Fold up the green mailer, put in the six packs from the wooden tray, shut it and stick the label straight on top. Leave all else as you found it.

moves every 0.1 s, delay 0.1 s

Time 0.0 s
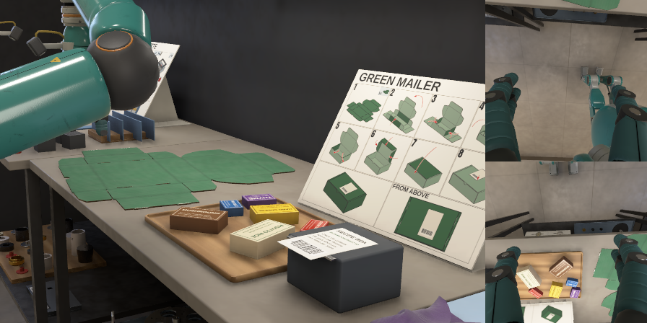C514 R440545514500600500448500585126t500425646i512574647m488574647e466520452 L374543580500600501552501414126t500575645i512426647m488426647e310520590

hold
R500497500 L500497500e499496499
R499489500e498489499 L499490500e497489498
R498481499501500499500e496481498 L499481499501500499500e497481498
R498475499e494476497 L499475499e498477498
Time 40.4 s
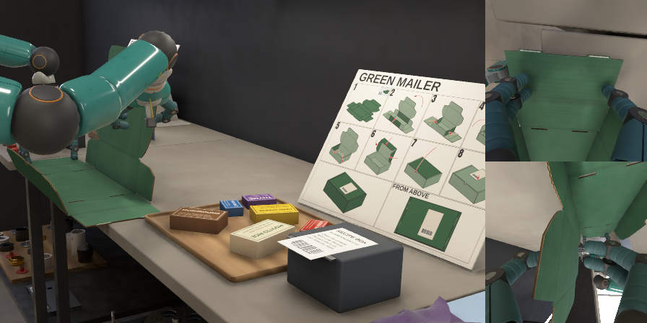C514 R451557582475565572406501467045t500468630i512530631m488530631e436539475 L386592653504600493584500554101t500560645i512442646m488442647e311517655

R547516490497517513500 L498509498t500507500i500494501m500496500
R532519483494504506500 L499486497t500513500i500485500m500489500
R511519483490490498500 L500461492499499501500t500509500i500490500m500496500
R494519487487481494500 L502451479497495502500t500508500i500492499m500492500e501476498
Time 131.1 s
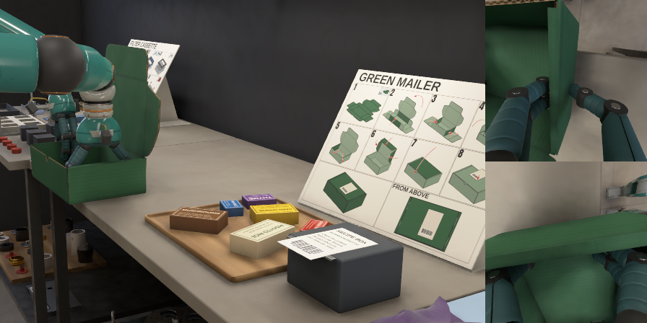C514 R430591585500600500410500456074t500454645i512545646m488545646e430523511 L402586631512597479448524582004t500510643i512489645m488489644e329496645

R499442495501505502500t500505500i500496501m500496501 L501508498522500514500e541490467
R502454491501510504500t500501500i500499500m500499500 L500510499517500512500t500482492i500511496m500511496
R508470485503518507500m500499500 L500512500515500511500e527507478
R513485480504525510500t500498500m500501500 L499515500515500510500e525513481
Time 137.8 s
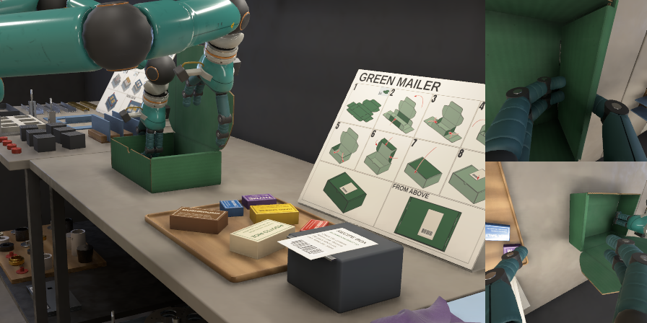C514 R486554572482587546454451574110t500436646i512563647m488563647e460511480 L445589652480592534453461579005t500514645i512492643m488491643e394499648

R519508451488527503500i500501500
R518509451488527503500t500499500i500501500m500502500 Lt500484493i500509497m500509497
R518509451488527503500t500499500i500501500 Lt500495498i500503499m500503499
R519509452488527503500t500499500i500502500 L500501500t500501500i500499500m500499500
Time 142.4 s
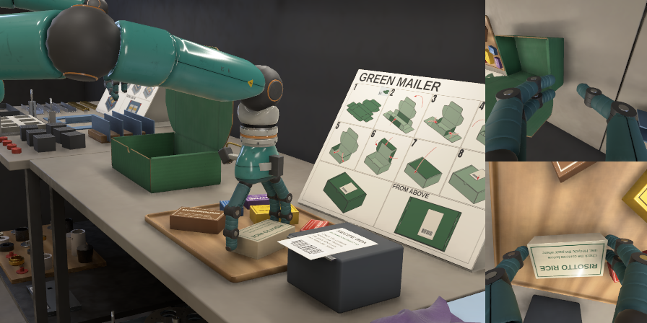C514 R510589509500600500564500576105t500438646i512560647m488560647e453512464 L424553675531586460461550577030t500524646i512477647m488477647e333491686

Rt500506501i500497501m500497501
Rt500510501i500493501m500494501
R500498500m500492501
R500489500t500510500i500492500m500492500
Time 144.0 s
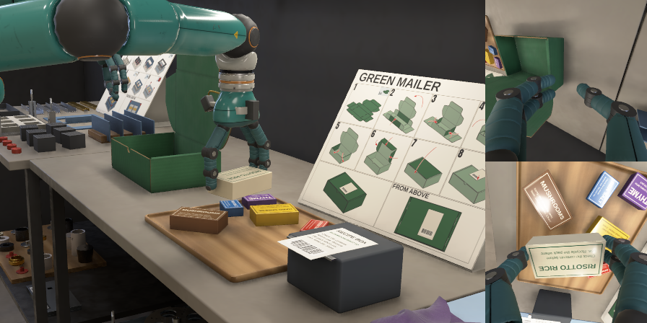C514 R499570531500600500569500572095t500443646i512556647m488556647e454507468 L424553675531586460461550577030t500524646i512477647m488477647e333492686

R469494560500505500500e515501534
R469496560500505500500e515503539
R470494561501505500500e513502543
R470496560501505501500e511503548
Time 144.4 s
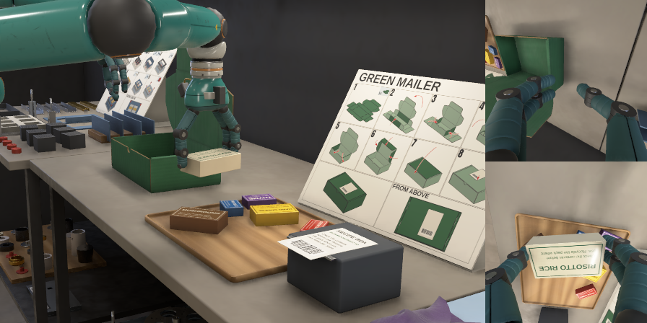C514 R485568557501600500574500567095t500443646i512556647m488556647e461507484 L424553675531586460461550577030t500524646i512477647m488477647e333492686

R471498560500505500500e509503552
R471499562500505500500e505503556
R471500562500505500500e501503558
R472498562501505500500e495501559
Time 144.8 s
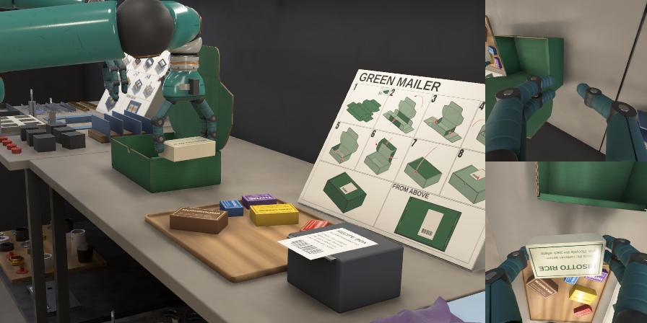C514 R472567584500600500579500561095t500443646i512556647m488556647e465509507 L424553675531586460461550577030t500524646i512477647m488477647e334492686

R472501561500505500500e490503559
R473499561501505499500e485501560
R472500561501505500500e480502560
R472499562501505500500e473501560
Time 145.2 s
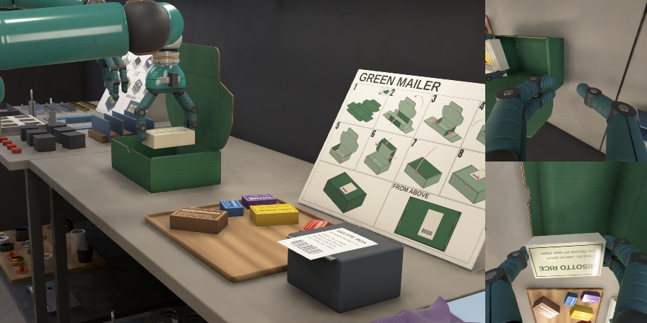C514 R460567612500600500584500554095t500443646i512556647m488556647e461509534 L424553675531586460461550577030t500524646i512477647m488477647e333491686

R473501560501505499500e467502559
R478508551501504499500e466506550
R485517541500503499500e467511541
R494527528e475516528
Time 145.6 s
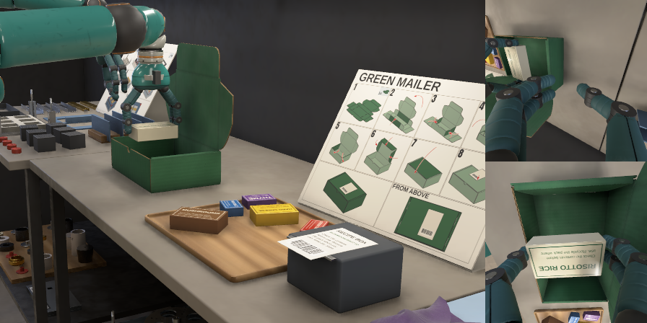C514 R449569636500600499587501548095t500443646i512556647m488556647e448511559 L424553675531586460461550577030t500524646i512477647m488477647e333491686

R499535516501500500500e484520517
R502533508
R502527504
R501523502
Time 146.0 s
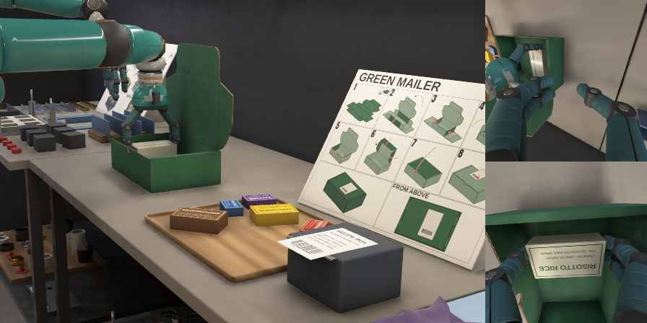C514 R449582643500600500588501548095t500443646i512556647m488556647e439519569 L424553675532586460461550577030t500524646i512477647m488477647e333491686

R501519501t500508501i500494501m500494501
R501511500t500503500i500498500m500498500
Rt500499500i500501500m500501500
Rt500498500i500502500m500502500
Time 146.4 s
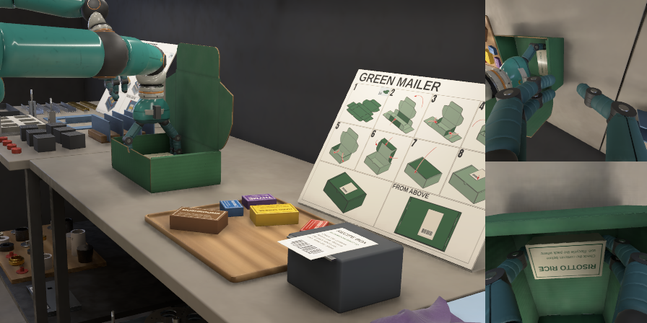C514 R449590643500600500588500548097t500443646i512556647m488557647e437523570 L424553675531586460461550577030t500524646i512477647m488477647e333491686

Rt500497500i500503500m500503500
Rt500496500i500504500m500504500
Rt500495500i500505500m500504500
Rm500503500
hold
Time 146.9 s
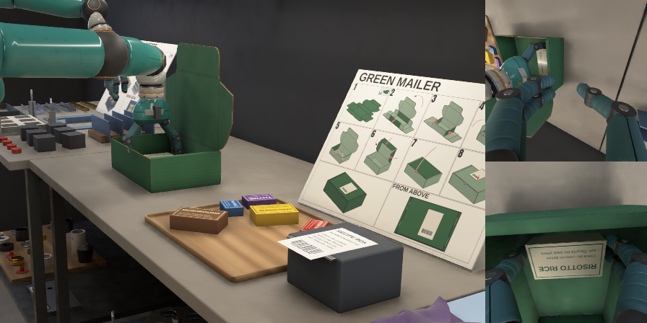C514 R449590643500600500588500548107t500437646i512562647m488561647e437523570 L424553675531586460461550577030t500524646i512477647m488477647e333491686

hold
R500495499
R499473497
R500451493
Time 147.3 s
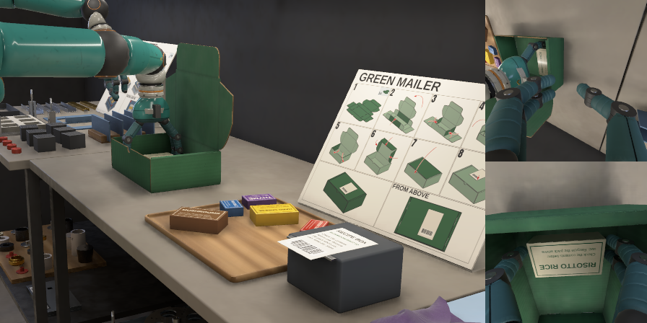C514 R449588643500600500588500548110t500436646i512563647m488562647e438523569 L424553675531586460461550577030t500524646i512477647m488477647e333492686

R504450482500503500500e521469480
R508463469500507500500
R514479454500511500500
R518490443499513501500
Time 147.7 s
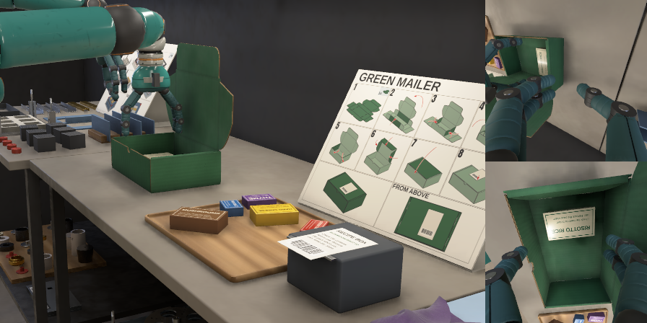C514 R451569633501600501591499542110t500436646i512563647m488562647e447511560 L424553675531586460461550577030t500524646i512477647m488477647e333492686

R521497437499514501500e533495439
R521499436499515501500e527494437
R521500434499515501500e520496436
R522499435499514501500e514497436
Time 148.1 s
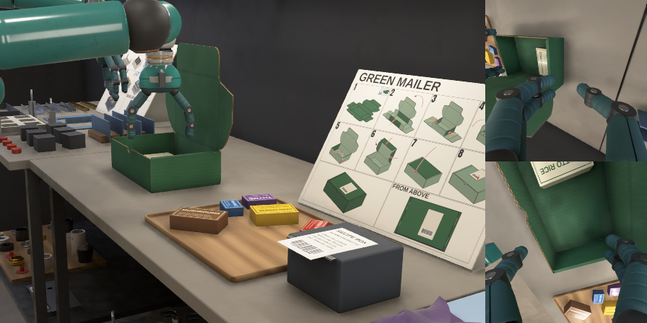C514 R460567605501600501598499521110t500436646i512563647m488562647e461508534 L424553675531586460461550577030t500524646i512477647m488477647e333492686

R522498435500514501500e508496436
R521501435499514501500t500501500i500499500e503497437
R521498437499514500500e497495440
R520499438499514500500e492495443
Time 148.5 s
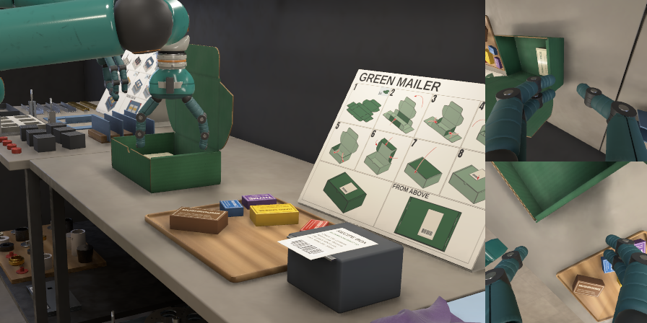C514 R469566577500600501600500500109t500436646i512562647m488562647e465507505 L424553675531586460461550577030t500524646i512477647m488477647e333492686

R518499442499513500500e488494447
R517499446499511501500e485494453
R516499449500509501500e483494457
R515499452500508500500e482493461
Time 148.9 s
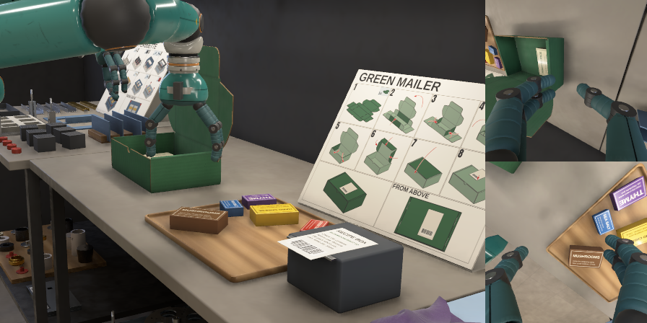C514 R477565551500600500598500481108t500437646i512562647m488562647e460504481 L424553675532586460461550577030t500524646i512477647m488477647e333491686

R514500452499508500500
R513498456499507500500
R508498474500505500500
R502500492
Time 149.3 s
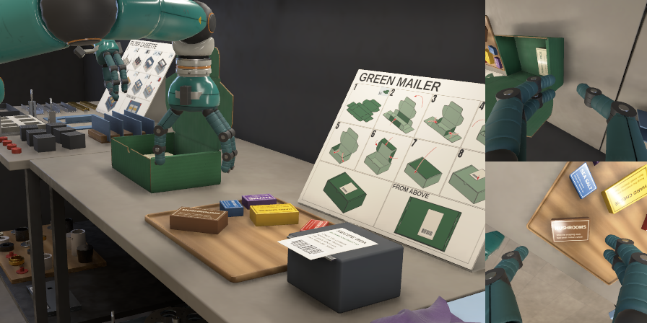C514 R483565532500600500596500470108t500437646i512562647m488562647e451501465 L424553675531586460461550577030t500524646i512477647m488477647e333492686

hold
hold
R502514501
R503528502t500504501i500497501m500497501
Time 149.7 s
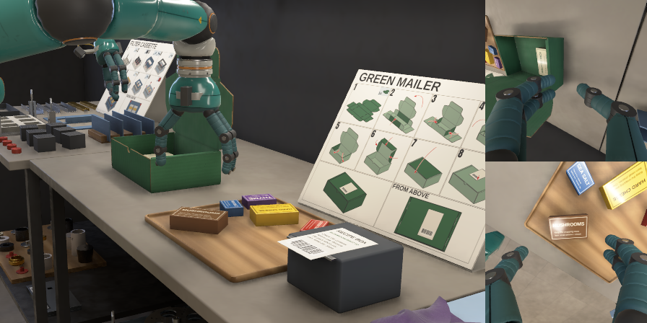C514 R483565531500600500595500470108t500437646i512562647m488562647e450501464 L424553675531586460461550577030t500524646i512477647m488477647e333492686

R503533502t500501500i500501500m500501500
R504532502t500503500i500498500m500498500
R502532501t500499499i500501499m500500499
R500532500t500502499i500498499m500498499
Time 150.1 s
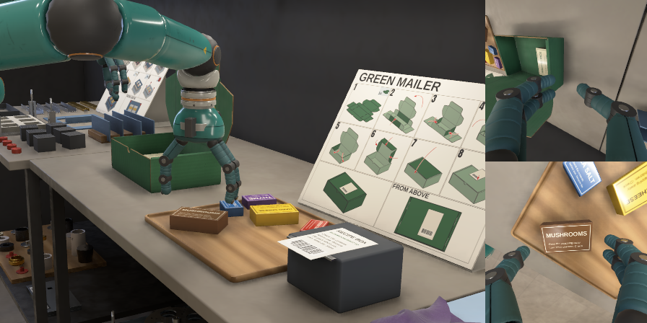C514 R484580532500600500595500470104t500439646i512560647m488561647e453506466 L424553675531586460461550577030t500524646i512477647m488477647e333492686

R500525500t500501500i500501500m500500499
R500516500t500504501i500497501m500497501
R500508500t500502500i500497500m500497500
Rt500502500i500497500m500496500
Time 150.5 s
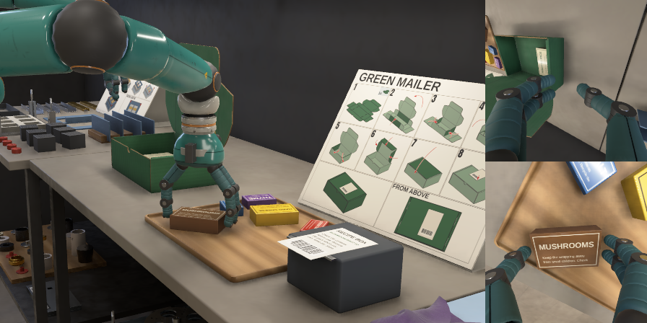C514 R484589532500600500595500470102t500441646i512560647m488560646e454510467 L424553675531586460461550577030t500524646i512477647m488477647e333492686

R500500500t500506501i500494501m500494501
Rt500499500i500499500m500499500
Rt500503500i500497500m500497500
Rt500503499i500495499m500494499
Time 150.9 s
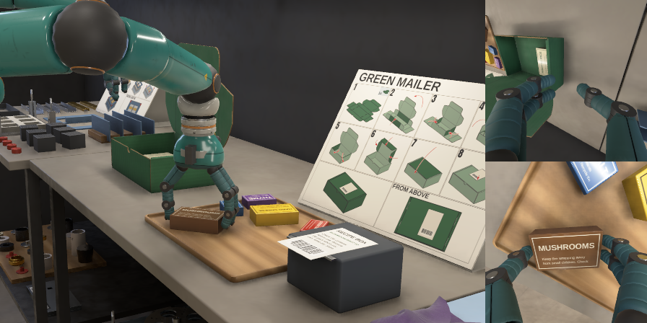C514 R484590532500600500595500470094t500444646i512555647m488555647e454511467 L424553675531586460461550577030t500524646i512477647m488477647e333492686

Rt500509499i500491499m500496499
Rt500502500i500496500m500495500
Rt500499500i500499500m500498500
Rt500504501i500496501m500494501
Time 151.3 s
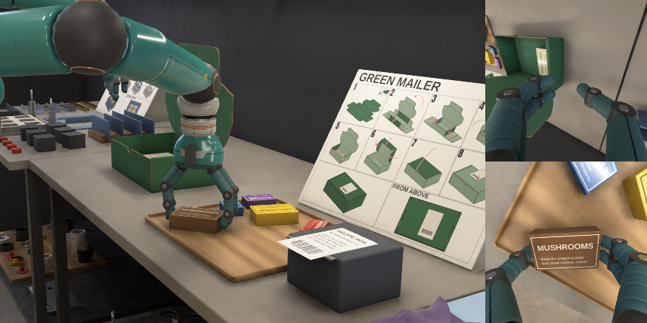C514 R484590532500600500595500470087t500447645i512551646m488551646e454511467 L424553675531586460461550577030t500524646i512477647m488477647e333492686

Rt500510500i500493500m500492500
R500498500t500512500i500492500m500491500
R500489500t500513500i500491500m500490500
R500477500t500513500i500491500m500489500e497488498
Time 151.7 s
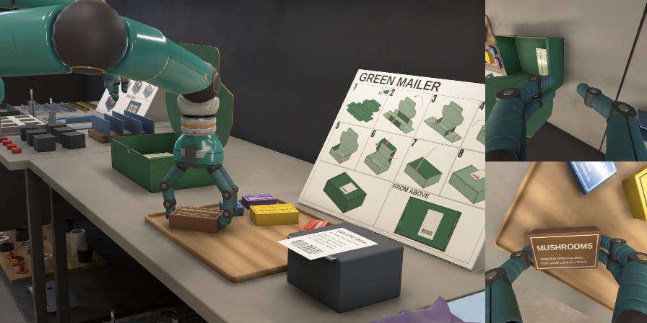C514 R484589532500600500595500470085t500448645i512550647m488549646e454511467 L424553675531586460461550577030t500524646i512477647m488477647e333492686

R500463501e496483498
R500455500
R499470500
R500489500
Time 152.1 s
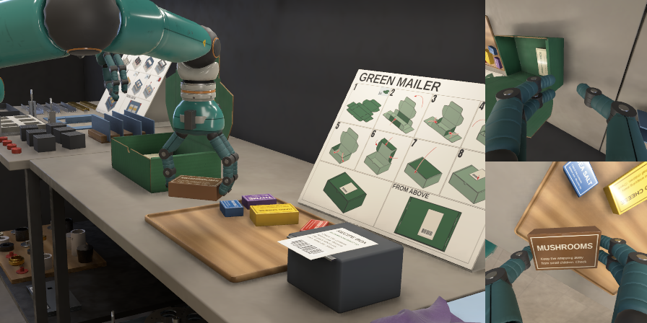C514 R484575532500600500595500470084t500448645i512549647m488549647e452504465 L424553675531586460461550577030t500524646i512477647m488477647e334492686

hold
hold
R492495528500493500500
R483491555500486500500
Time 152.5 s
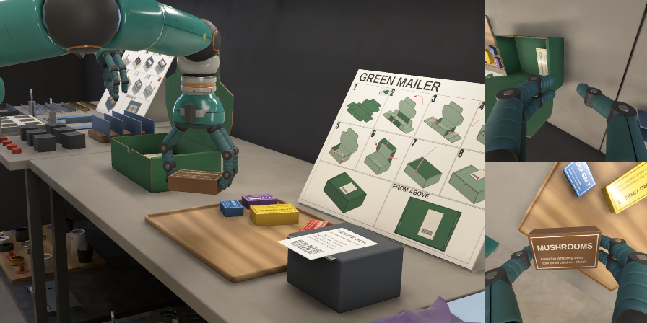C514 R484572533500600500596500471084t500448645i512549647m488549647e452504465 L424553675531586460461550577030t500524646i512477647m488477647e333492686

R480490566499483500500
R480492565500483500500e520503554
R480494565501483500500e516501556
R480496564500483500500
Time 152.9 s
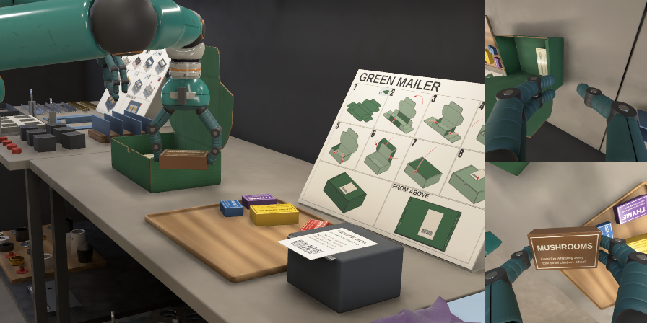C514 R475568562500600500600500496084t500448645i512549647m488549647e461506485 L424553675531586460461550577030t500524646i512477647m488477647e333491686

R480499564500483500500
R481498565501483500500
R481500565501483500500
R480500565501483500500e490502564
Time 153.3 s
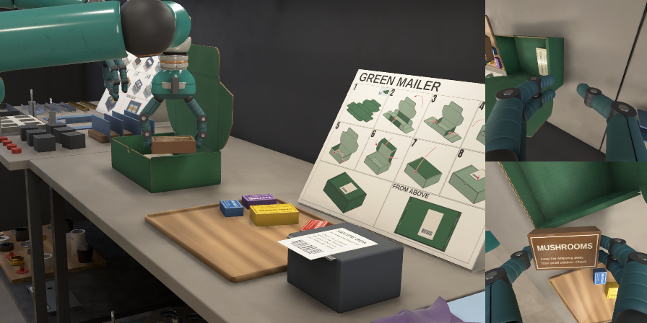C514 R467567591499600500598501522084t500448645i512549647m488549647e465508512 L424553675531586460461550577030t500524646i512477647m488477647e333492686

R481501563500484499500e484501562
R483504559501484499500e480504558
R488515547501488500500e481510546
R493524534501493500500
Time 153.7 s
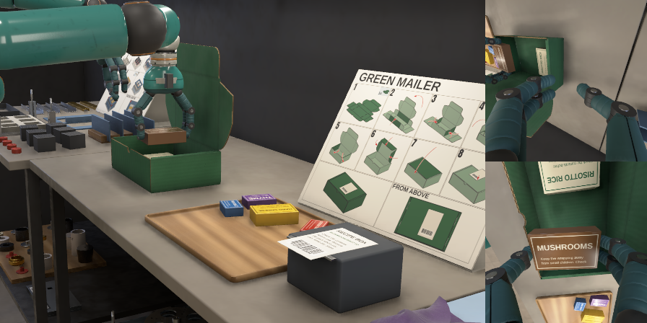C514 R459569618500600500589501545084t500448645i512549647m488549647e459510540 L424553675531586460461550577030t500524646i512477647m488477647e334491686

R498534521
R502538512
R502537506
R501531502t500509500i500493500m500492500
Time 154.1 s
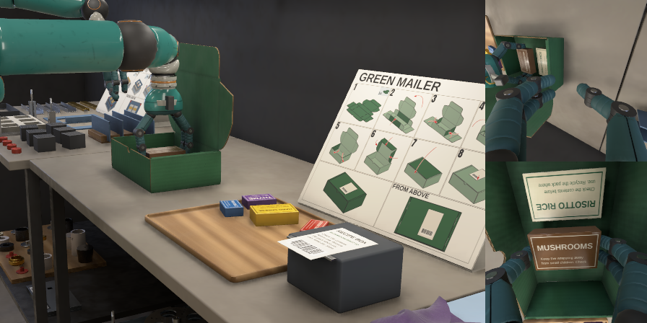C514 R458582626499600500587501549084t500448645i512549647m488549647e453518551 L424553675531586460461550577030t500524646i512477647m488477647e334491686

R501518500t500503500i500498500m500497500
R501506500t500499500i500501500m500501500
Rt500498500i500502500m500502500
Rt500497500i500503500m500503500
Rt500496500i500504500m500504500
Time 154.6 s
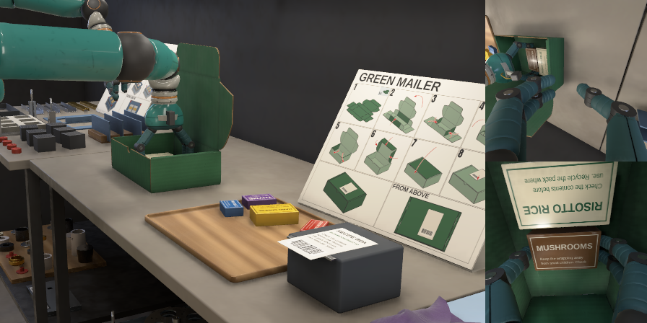C514 R459590626500600500587500549089t500445645i512551647m488551646e452523552 L424553675531586460461550577030t500524646i512477647m488477647e333491686

Rt500495500i500506500m500507500
Rt500497500i500505500
hold
Rm500501500
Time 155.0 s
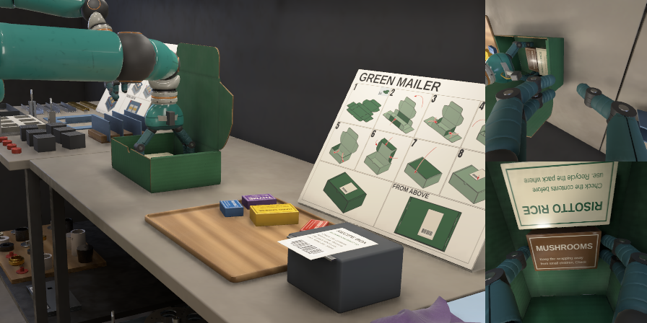C514 R459590626500600500587500549099t500441645i512557647m488558647e453523552 L424553675531586460461550577030t500524646i512477647m488477647e333491686

Ri500501500
hold
R500495500
R499473498
R500450494e507470492
R505449483500501500500e511468482
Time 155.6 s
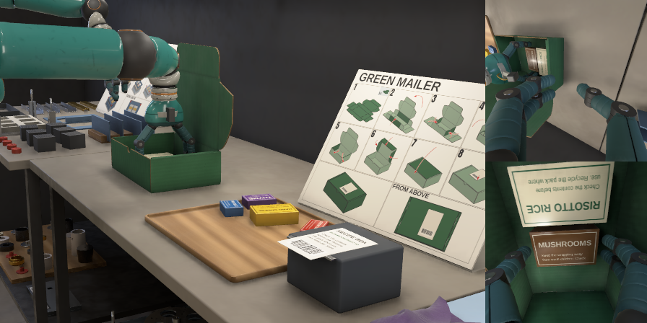C514 R459585626500600500587500549100t500441645i512558647m488558647e453521551 L424553675531586460461550577030t500524646i512477647m488477647e334491686

R510463470499503500500
R518477457499504500500
R524489446500505500500t500501500
R527496440500506501500
